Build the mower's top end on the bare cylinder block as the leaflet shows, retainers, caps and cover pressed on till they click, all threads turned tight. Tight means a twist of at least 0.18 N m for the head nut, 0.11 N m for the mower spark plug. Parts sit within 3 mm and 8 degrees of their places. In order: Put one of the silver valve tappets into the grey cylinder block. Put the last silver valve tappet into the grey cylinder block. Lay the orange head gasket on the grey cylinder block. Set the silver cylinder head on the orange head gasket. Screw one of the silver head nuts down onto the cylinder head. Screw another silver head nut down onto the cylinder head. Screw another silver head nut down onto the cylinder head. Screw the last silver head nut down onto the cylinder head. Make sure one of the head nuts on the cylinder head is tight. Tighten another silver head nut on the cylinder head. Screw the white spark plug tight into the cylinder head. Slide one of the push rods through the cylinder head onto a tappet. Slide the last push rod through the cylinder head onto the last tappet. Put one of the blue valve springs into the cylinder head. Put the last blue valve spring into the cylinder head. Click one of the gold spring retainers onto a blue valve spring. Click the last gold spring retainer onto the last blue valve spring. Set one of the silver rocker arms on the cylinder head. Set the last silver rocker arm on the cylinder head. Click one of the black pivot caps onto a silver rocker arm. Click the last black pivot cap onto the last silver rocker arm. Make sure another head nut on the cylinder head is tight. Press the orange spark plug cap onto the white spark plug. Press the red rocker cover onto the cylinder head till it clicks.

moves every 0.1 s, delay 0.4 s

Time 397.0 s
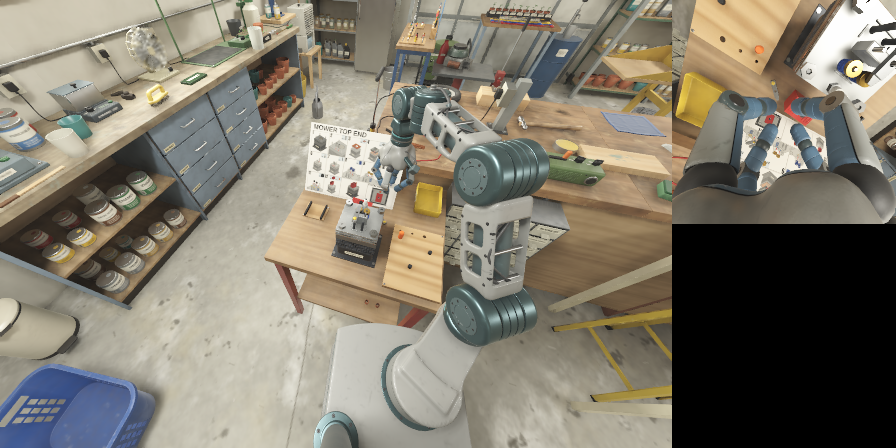C553 R542633390499600499411500546033t500474657i526500658m500526658r475500657e561561321

R502554500502499510500
R500543500502500508500
R500531499
R499518499
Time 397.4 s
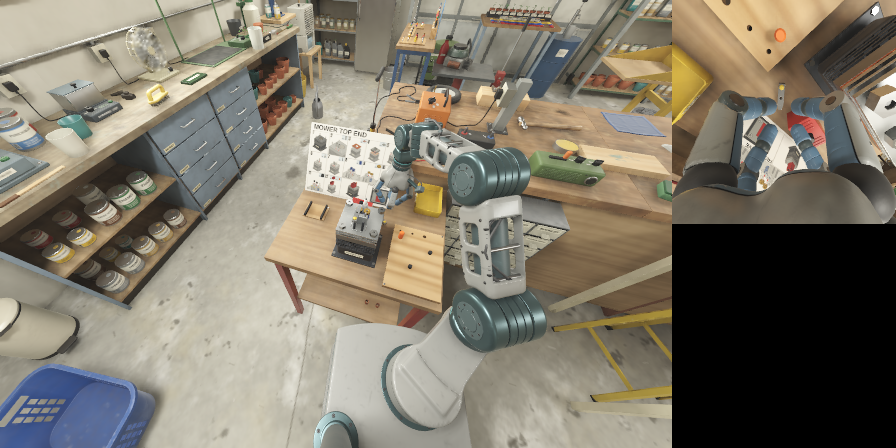C553 R547659395496600500403496523034t500474657i526500658m500527658r474500657e564570328

R498508499
hold
R500500500
Rt500501500i499500500m500499500
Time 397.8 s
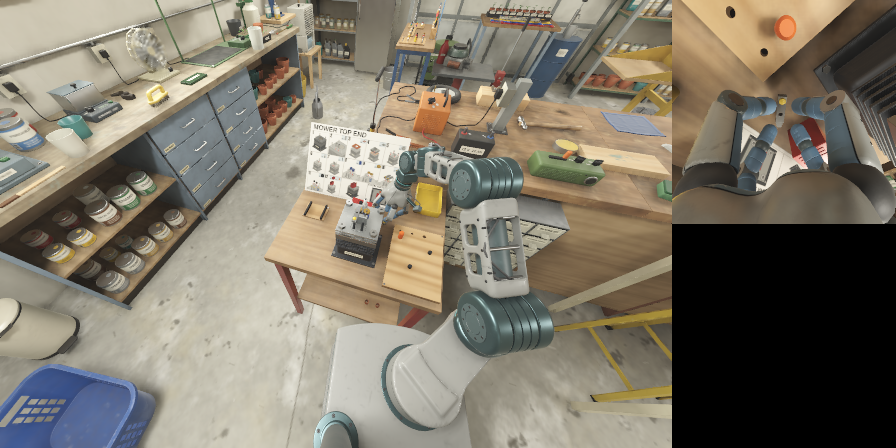C553 R548677395486599501404486522035t500473657i527500658m500527658r473500657e568577333

R500504500t500502499i496500498m500496498r503500499
R500510499t500505498i491500496m500491496r508500497
R500515499t500501500i498500500m500498500r501500500
R500516500t500503499i496500499m500496499r504500499
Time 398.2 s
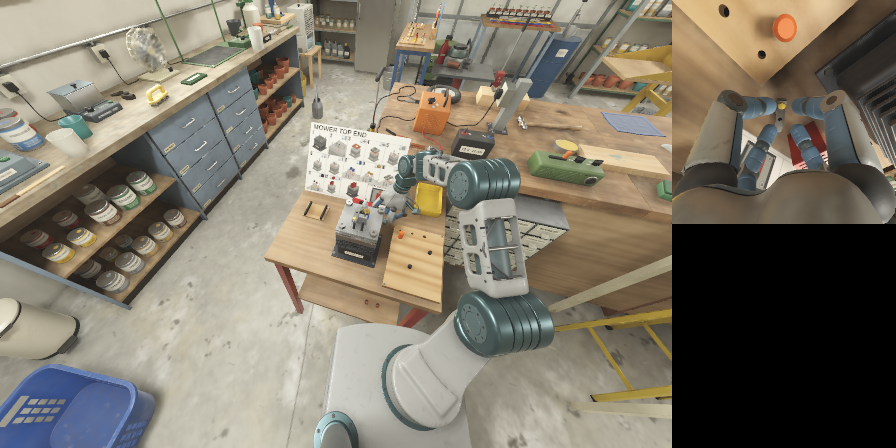C553 R548679395486599502404486522034t500473657i527500658m500527658r473500657e568578333

R500513500t500499501i503500501m500502501r498500501
R500509500t500502499i497500499m500496499r504500499
R500505500t500499501i501500501m500501501r499500501
R500503500t500502499i496500499m500496499r504500499
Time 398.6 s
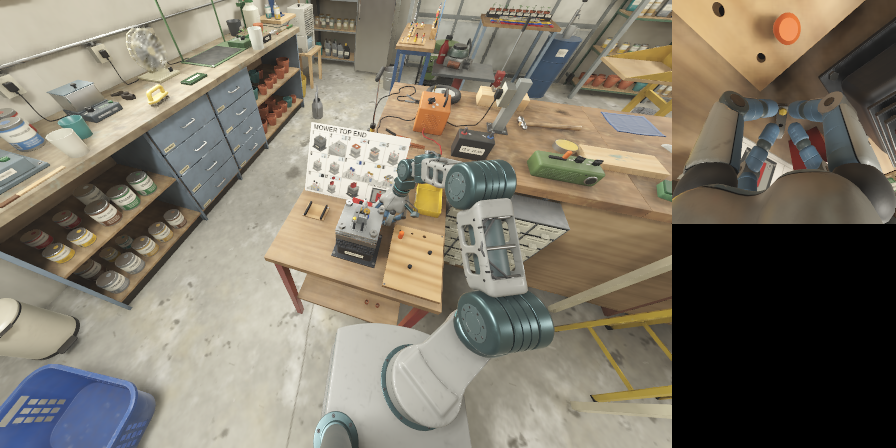C553 R548684395486599502404486522026t500476656i522500656m500522656r477500656e568580334

R499502500500500501500t500503499i495500498m500495498r505500498
Ri494500498
Rt500501500i497500499m500497499r503500499
hold
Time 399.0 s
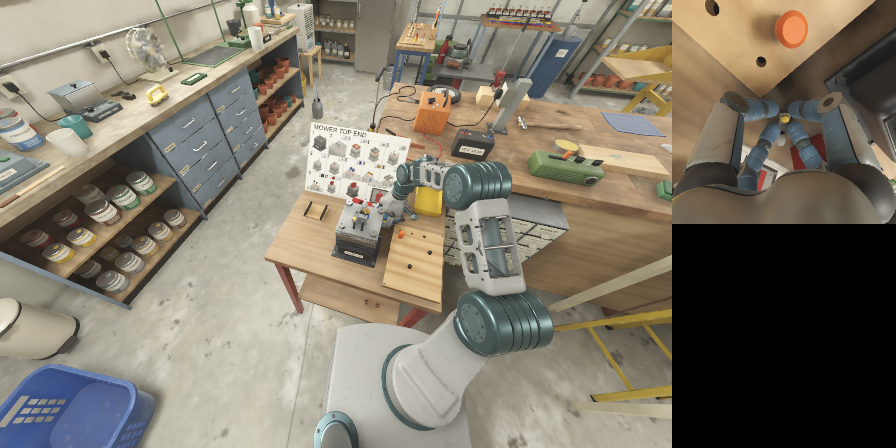C553 R548687395486599502404486523024t500478656i521500656m500520656r478500656e568582336

R500501500
hold
Rt500501500
hold
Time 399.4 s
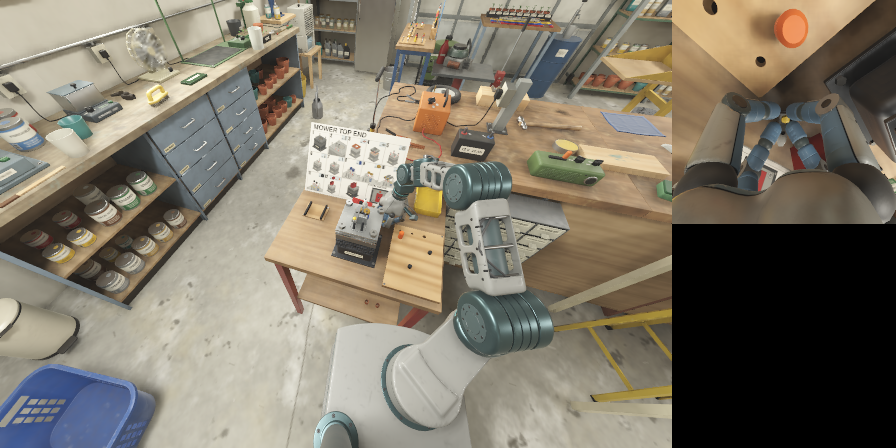C553 R548687395485599502404485522017t500480655i517500655m500517655r482500655e568582336

Ri498500499
Rm500498499
Rr502500499
Ri498500500
Rm500498500
hold
Rr502500500
